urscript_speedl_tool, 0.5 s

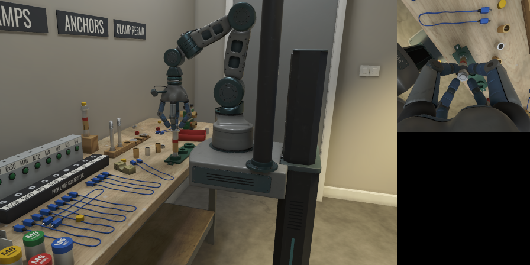R -93 297 1246, 0 100 0, 6 0 100, 32, tips 0 -26 157, 25 0 157, 0 25 157, -25 0 157. Base. Camera 452, 0 26 97, 100 -1 0

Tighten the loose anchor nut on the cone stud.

speedl(in_tool([0.000, 0.000, -0.002, 0.00, -0.02, -2.06]), a=5)
rq_move(205)
set_thumb([0.000, 0.000, 0.000])
set_index([0.000, 0.000, 0.000])
set_middle([0.000, 0.000, 0.000])
set_ring([0.000, 0.000, 0.000])
set_base([0.000, 0.000, 0.000])
